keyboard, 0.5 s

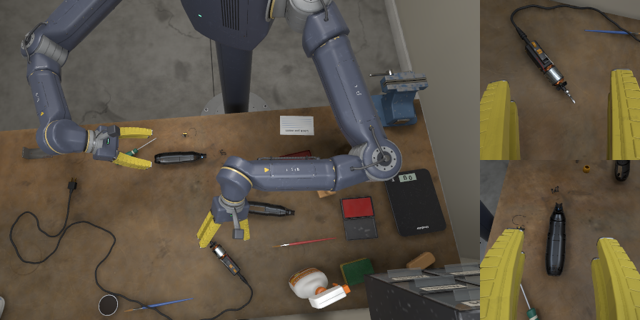R -289 843 235, 77 64 4, 5 0 -100, 81. L -49 844 -36, -18 74 -65, -93 -35 -14, 104. Camera 991, 0 97 23, 100 0 0

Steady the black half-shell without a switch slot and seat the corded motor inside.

R> x1 L> a10 f20 s27 i4 q16 l10 x37
